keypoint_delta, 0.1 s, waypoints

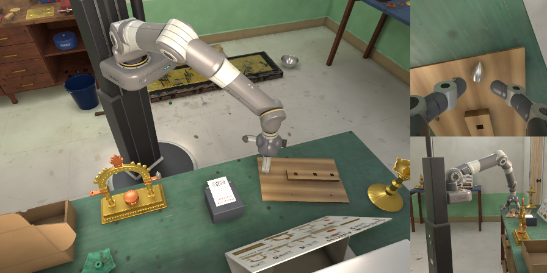R 251 903 698, 10 99 -4, 29 1 96, 32, tips 0 -29 175, 30 122 159, 0 27 178, -30 123 159. Base. Camera 960, -1 72 69, 100 1 0

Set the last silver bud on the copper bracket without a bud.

R482503505532494487537493494t500501500i500502498m500500500r500503498 B500500499
